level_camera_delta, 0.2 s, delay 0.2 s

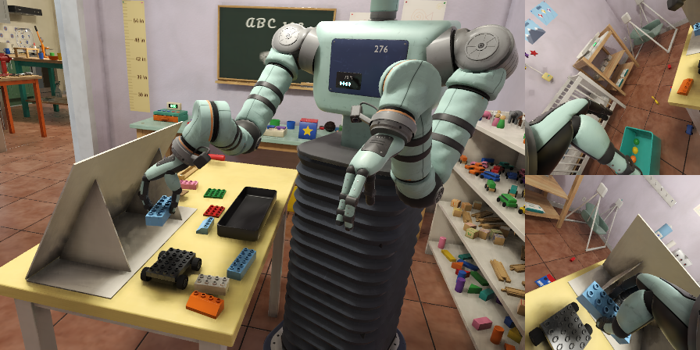R -185 302 628, 1 100 0, -100 1 5, 26, tips 13 20 104, 18 58 105, 3 58 105. L 154 213 472, 0 100 0, 61 0 79, 81, tips 13 10 103, 18 -89 104, 3 -90 105. Base. Camera 457, 2 33 94, 100 -5 0

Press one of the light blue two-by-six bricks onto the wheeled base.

R500582501501523500486t503527490i499481494m500490497 L500500500 B500500500
